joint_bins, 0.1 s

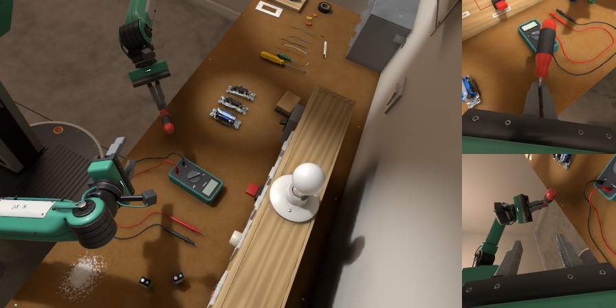R joints 61 21 -36 62 -65 97 -4, 684 -96 221, -33 88 -35, 44 -18 -88, 56. L joints 58 49 -68 117 -137 54 21, 631 137 119, 64 -41 -66, -67 -71 -21, 4. Torso joints 705. Camera 994 -384 895, -12 52 -85, 89 43 14

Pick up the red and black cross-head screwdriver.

125 125 126 134 126 121 131 131 129 133 126 130 136 119 112 0 128
